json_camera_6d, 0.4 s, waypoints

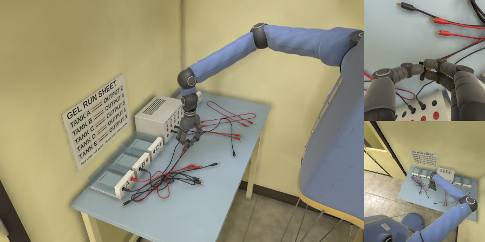R 45 115 1528, 3 83 56, -85 32 -42, 0, tips 0 -13 159, 15 7 159, -15 12 161. Base. Camera 1016, -2 -83 -55
{"arm": {"position": [0.045, 0.115, 1.528], "rotation": [0.525, 0.460, -0.716, -0.850, 0.316, -0.421], "gripper": 0.000, "thumb": [0.000, -0.013, 0.159], "index": [0.015, 0.007, 0.159], "middle": [-0.015, 0.012, 0.161]}, "base": [0.000, 0.000, 0.000]}

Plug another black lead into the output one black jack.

{"arm": {"position": [0.029, 0.103, 1.541], "rotation": [-0.056, 0.550, -0.833, -0.998, -0.015, 0.057], "gripper": 0.000, "thumb": [0.000, -0.008, 0.156], "index": [0.015, 0.006, 0.158], "middle": [-0.015, 0.006, 0.158]}, "base": [0.000, 0.000, 0.000]}
